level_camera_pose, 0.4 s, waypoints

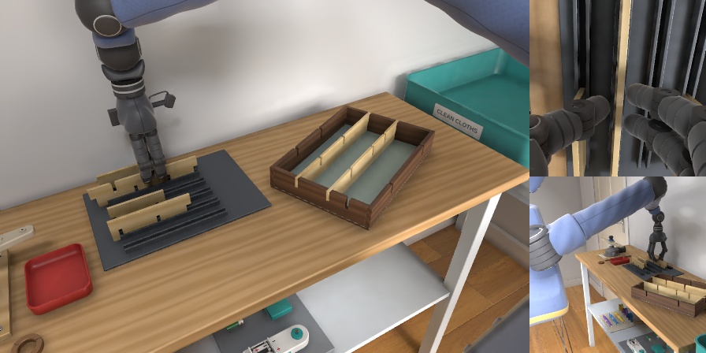R -272 516 714, 1 100 -4, 48 -4 -88, 14, tips 0 -19 177, 15 17 178, -15 17 178. Base. Camera 1425, -2 61 79, 100 4 0
R432629428501600496548496412014t500500500i500500500m500500500 B500500500

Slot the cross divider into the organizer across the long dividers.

R432629428501600496548496412000t500508500i500493500m500490500
